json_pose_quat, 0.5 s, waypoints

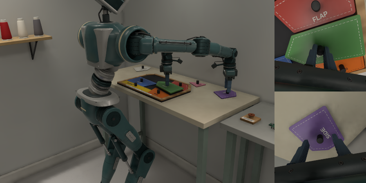R 569 -414 38, 0 0 -100, 72 70 0, 60. L 368 -114 47, 1 0 -100, -61 -79 0, 17. Base. Camera -720 -1245 575, 56 75 -35, 79 -61 -4
{"right": {"position": [0.569, -0.414, 0.038], "rotation": [0.002, 0.388, 0.921, 0.000], "gripper": 0.060}, "left": {"position": [0.368, -0.114, 0.047], "rotation": [0.000, -0.946, 0.325, -0.004], "gripper": 0.017}, "base": [0.000, 0.000, 0.000]}

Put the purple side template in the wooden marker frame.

{"right": {"position": [0.569, -0.414, 0.022], "rotation": [0.003, 0.388, 0.921, 0.004], "gripper": 0.011}, "left": {"position": [0.367, -0.115, 0.033], "rotation": [-0.001, -0.946, 0.325, -0.005], "gripper": 0.010}}
